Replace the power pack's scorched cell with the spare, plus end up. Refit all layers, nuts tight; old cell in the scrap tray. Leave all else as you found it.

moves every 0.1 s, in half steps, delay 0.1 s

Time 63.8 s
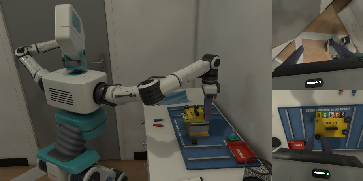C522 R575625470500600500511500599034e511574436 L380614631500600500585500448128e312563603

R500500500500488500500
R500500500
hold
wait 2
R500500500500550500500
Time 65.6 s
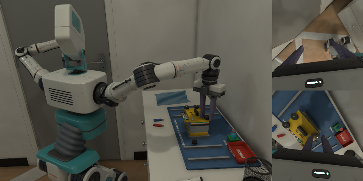C522 R575625470500600500559500419034e506560441 L380614631500600500585500448128e312563603

R500498500500616500500
R500500500500616500500
R500500500500616500500
R500500500500616500500
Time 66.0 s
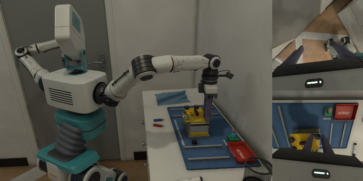C522 R575625470500600500474500403034e505553446 L380614631500600500585500448128e312563603

R500500500498618499500
R500500500498616499500e496480520
R500500500500616500500e500498503
R500500500500616500500e500502497
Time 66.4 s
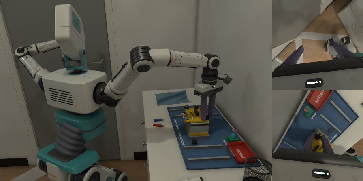C522 R575625470500600500408500460034e503546452 L380615631500600500585500448128e312563603

R500500500500612500500e500500500
R499500502500594500500e501508493
R500500500500572500484e503516484
R500500500500540500500
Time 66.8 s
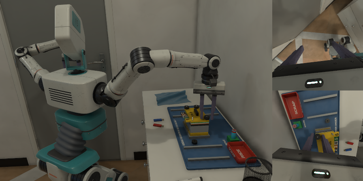C522 R575625471500600500407500536034e503547451 L380615631500600500585500448128e312563603

hold
hold
hold
hold
R500500500500492500493
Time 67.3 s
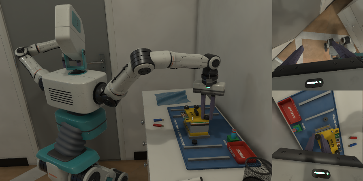C522 R575625470500600500411500546024e504548450 L380614631500600500585500448128e312563603

R500500500500450500504
R500500500500406500500e507534469
R500500500500386500500
R500500500502384501500
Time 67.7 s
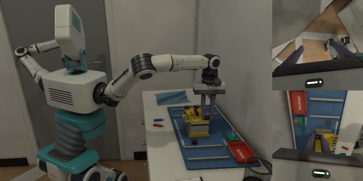C522 R575625470500600499400500499024e504552447 L380614631500600500585500448128e312563603

R500500500502384501500
R500500500500384500500
R500500500500384500500
R500500500502384501500
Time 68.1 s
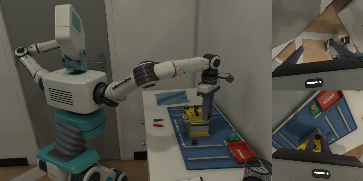C522 R575625470500600499438500421024e506559442 L380614631500600500585500448128e312563603

R500500500502382501500
R500500500500382500500
R500500500500384500500
R500500500500384500500
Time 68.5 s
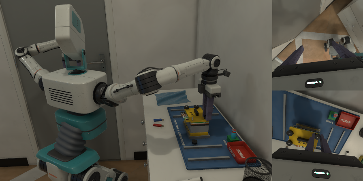C522 R575625470500600500524500403023e508565439 L380614631500600500585500448128e312563603

R500500500500384500500e510530490
R500500500500384500500
R500500500500384500500
R500500500500382500500e502500501
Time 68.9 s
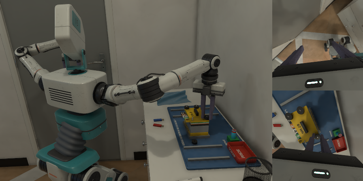C522 R575625471500600500590500457023e510571437 L380614631500600500585500448128e312563603

R500500500500382500500
R500500500500384500500
R500500500499384502500e502500501
R500500500499384502500
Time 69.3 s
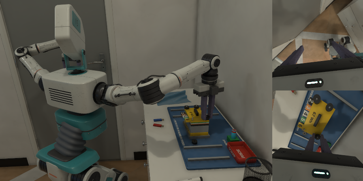C522 R575625471500600500590500544023e510573436 L380614631500600500585500448128e312563603

R500500500500384500500e499496502
R501500498500386500511e497490503
R500500500499404502500
R500500500500428500500
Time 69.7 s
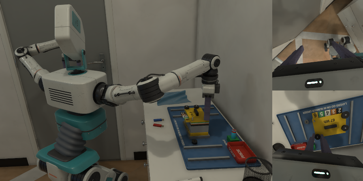C522 R575625470500600500524500597023e510572437 L380614631500600500585500448128e312563603

R500500500500458500500
hold
hold
hold
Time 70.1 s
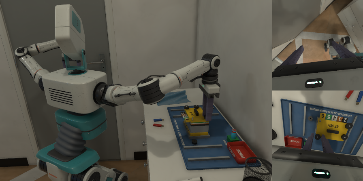C522 R575624470500600500499500600034e510573436 L380614631500600500585500448128e312563603

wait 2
R500500500500548500500
R500500500500596500500
R500500500500612500500
R500500500500612500500
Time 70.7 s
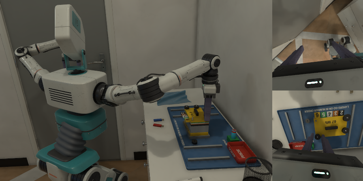C522 R575625470500600500534500594034e509571437 L380614631500600500585500448128e312563603

R501500498500612500500
R500500500500614500500
R500500500500614500500
R500500500501612498500
